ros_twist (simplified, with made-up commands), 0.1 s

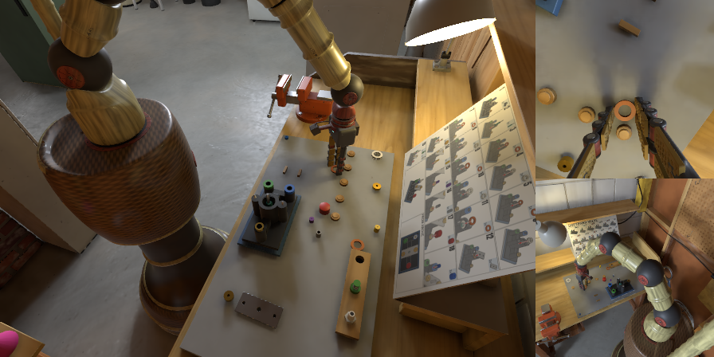R 634 -200 818, 0 0 -100, 17 99 0, 33. Base. Camera 244 -775 1522, 17 65 -74, 94 -34 -8

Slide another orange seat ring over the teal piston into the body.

twist: {linear: {x: -0.018, y: -0.003, z: 0.099}, angular: {x: 0.00, y: 0.00, z: -0.17}}
gripper: {position: 0.028}
cmd_vel: {linear: {x: 0.000, y: 0.000}, angular: {z: 0.00}}
